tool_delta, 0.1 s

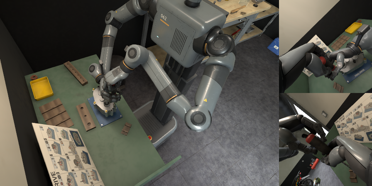R -32 721 484, 93 -1 -37, -37 1 -93, 4, tips 17 37 123, 24 58 124, 6 57 125, -14 57 121. L -62 669 494, 0 100 0, 90 0 43, 27, tips 17 -24 124, 25 -68 125, 6 -67 125, -13 -41 66. Base. Camera 1807, 8 82 57, 99 -10 0

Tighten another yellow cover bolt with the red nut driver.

R500500499500500500499t500500500i500500500m500500500r500500500 L501500500500500519485t500494498i500502499m500501499r500500499 B500500500
